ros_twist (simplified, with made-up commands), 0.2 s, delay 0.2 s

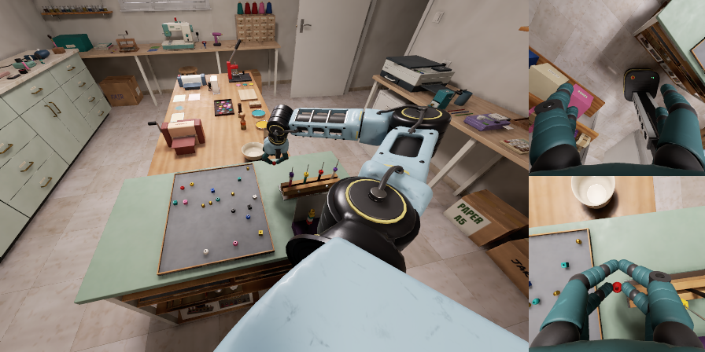R 398 -547 139, 25 -28 -93, -75 -66 -1, 0, tips 19 -4 131, 19 9 131, -19 14 131, -19 -13 131. L 402 318 359, 0 0 -100, 0 -100 0, 112, tips 19 66 131, 19 -66 131, -19 -66 131, -19 66 131. Base. Head -54 46. Camera 99 -67 620, 40 -57 -72, -81 -58 0

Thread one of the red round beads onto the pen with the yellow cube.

right_twist: {linear: {x: -0.199, y: -0.060, z: 0.075}, angular: {x: -0.03, y: 0.00, z: 0.23}}
right_gripper: {position: 0.000}
right_thumb: {thumb_x: 0.000, thumb_y: 0.000, thumb_z: 0.000}
right_index: {index_x: 0.000, index_y: 0.000, index_z: 0.000}
right_middle: {middle_x: 0.000, middle_y: 0.000, middle_z: 0.000}
right_ring: {ring_x: 0.000, ring_y: 0.000, ring_z: 0.000}
left_twist: {linear: {x: 0.000, y: 0.000, z: 0.000}, angular: {x: 0.00, y: 0.00, z: 0.00}}
left_gripper: {position: 0.112}
left_thumb: {thumb_x: 0.000, thumb_y: 0.000, thumb_z: 0.000}
left_index: {index_x: 0.000, index_y: 0.000, index_z: 0.000}
left_middle: {middle_x: 0.000, middle_y: 0.000, middle_z: 0.000}
left_ring: {ring_x: 0.000, ring_y: 0.000, ring_z: 0.000}
cmd_vel: {linear: {x: 0.000, y: 0.000}, angular: {z: 0.00}}
head: {pan: 0.00, tilt: 0.00}
